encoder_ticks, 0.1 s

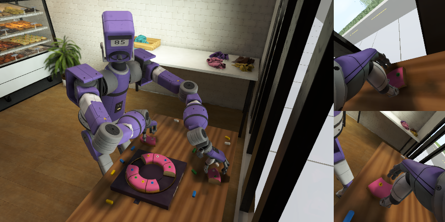R joints 100 27 -112 135 53 -43 17, 214 58 54, -1 0 -100, -20 98 0, 68, tips 15 5 125, 24 88 125, 6 89 125, -10 40 66. L joints 103 7 -101 59 50 -80 102, 641 54 54, 0 0 -100, -76 -65 0, 68, tips 15 -5 124, 24 -88 125, 6 -88 125, -10 -40 66. Torso joints 460. Base. Camera 924 -733 855, -51 69 -51, 79 61 3
3187,2355,779,3587,2650,1553,2236,68,15,5,125,24,88,125,6,89,125,-10,40,66,3216,2128,898,2721,2619,1139,3210,68,15,-5,124,24,-88,125,6,-88,125,-10,-40,66,460,0,0,2048

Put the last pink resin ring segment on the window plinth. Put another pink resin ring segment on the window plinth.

3169,2351,752,3560,2620,1578,2227,68,15,5,125,24,88,125,6,89,125,-10,40,66,3194,2119,889,2698,2599,1163,3215,68,15,-4,124,24,-88,125,6,-88,125,-10,-40,65,460,0,0,2048
